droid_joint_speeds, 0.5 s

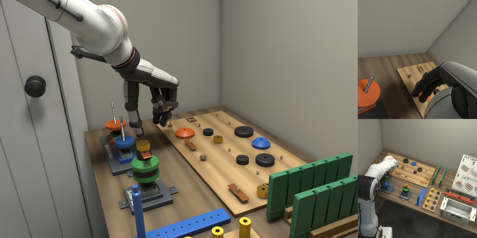R joints 13 4 121 28 27 -57, 603 -51 929, 1 1 -100, 99 15 1, 59, tips 21 26 177, 34 107 178, 9 107 178, -14 57 94, -31 55 85. Torso joints 453. Camera 155 -610 1228, 65 66 -38, 69 -72 -5

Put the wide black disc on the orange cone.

[0.16, 0.42, -0.54, -0.42, 0.00, 0.63, 0.57, 0.000, 0.000, 0.000, 0.000, 0.000, 0.000, 0.000, 0.000, 0.000, 0.000, 0.000, 0.000, 0.000, 0.000, 0.000, 0.000]
